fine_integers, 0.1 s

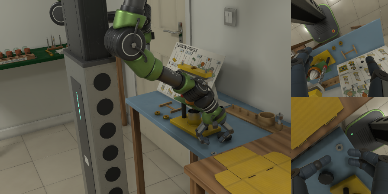R 257 -248 50, 0 1 -100, -87 49 0, 34, tips 0 -26 130, 12 25 130, -12 25 130. L 220 207 282, 0 0 -100, 51 86 0, 126, tips 0 73 146, 12 -72 147, -12 -71 147. Base. Camera -492 -1212 732, 41 84 -37, 89 -46 -7
25676,-24787,4962,-15806,27091,46,3375,0,-2613,12950,1151,2487,13046,-1151,2458,13038,22041,20710,28168,-8336,-30288,-8,12610,0,7313,14590,1152,-7192,14721,-1151,-7136,14709,0,0,0

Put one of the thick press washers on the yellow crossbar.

25657,-24785,4969,-15807,27093,53,3404,0,-2583,12895,1152,2474,13032,-1151,2492,13033,22038,20711,28170,-8337,-30289,-8,12610,0,7490,14518,1152,-7370,14660,-1152,-7351,14631,-2,1,-1
